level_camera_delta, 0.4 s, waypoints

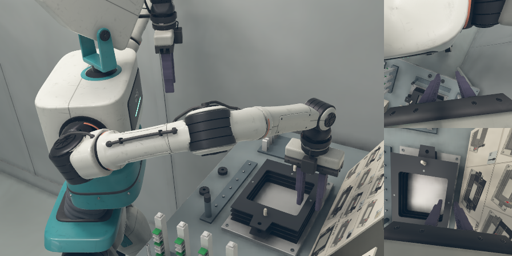R 248 781 852, 0 100 0, 85 0 -53, 36. L -98 559 1123, 0 100 0, 2 0 100, 48. Base. Camera 828, -3 53 84, 100 6 0

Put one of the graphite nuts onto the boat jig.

R488458495500477500500 L523536488500449500500 B500500500
